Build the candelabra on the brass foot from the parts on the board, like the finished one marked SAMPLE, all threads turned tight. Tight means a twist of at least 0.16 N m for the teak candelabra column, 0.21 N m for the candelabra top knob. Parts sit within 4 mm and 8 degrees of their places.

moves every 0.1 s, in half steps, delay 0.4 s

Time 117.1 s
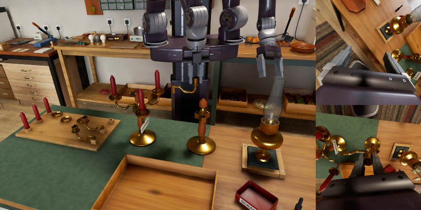C530 R531596448500600499600500504026e509496498 L613605474503583444411477461094e600491520

R540534497500462500500
R502530488500482500500
R488518492499494498500
hold
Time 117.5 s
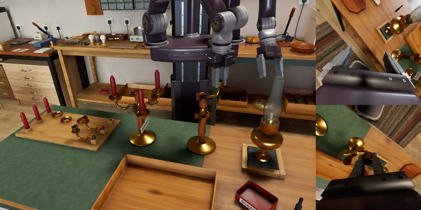C530 R554602450501600500587499549026e522503496 L613605474503583444411477461094e600491520

hold
hold
hold
hold
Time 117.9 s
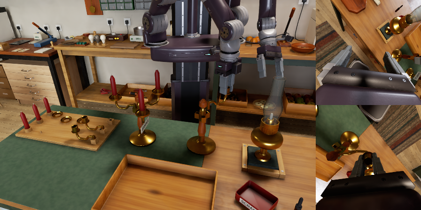C530 R558608449501600501577499564026e526508493 L613605473503583444411477461094e600491520

hold
R494500502
hold
hold
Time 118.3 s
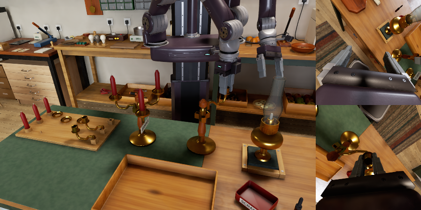C530 R558608449501600500577499564026e526508493 L613605474503583444411477461094e600491519

hold
R498502501498498501500
R495506498498494501500
R491508499498492501500
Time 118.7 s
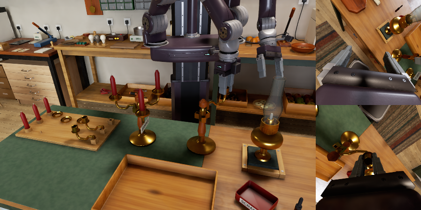C530 R558608449501600501577499564026e525508493 L613605474503583444411477461094e600491519

R491508499498492501500
R496506500498494501500
R496508501
R498508501
R498510501
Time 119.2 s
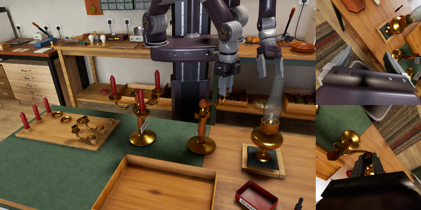C530 R557609448501600500574499567026e525508492 L613605474503583444411477461094e600491519

R499510503
R499512503
R497512503
R496510501
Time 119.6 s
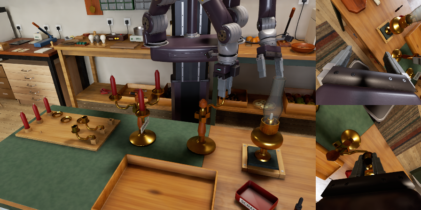C530 R557611448501600499572500569026e526509492 L613605474503583444411477461094e600491519

R498510501
R499508503
R499506503
hold
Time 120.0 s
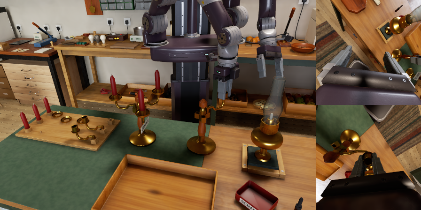C530 R557613448501600499572500569026e526511491 L613605474503583444411477461094e600491519

hold
hold
R497500503499500498519
hold
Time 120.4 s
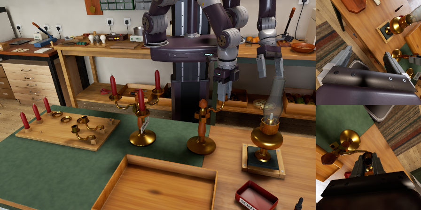C530 R557615448501600499572500569026e526512491 L613605474503583444411477461094e600491519

hold
R498502501
R498500501500492500500
R498498501500476500500
R499494503498456501500
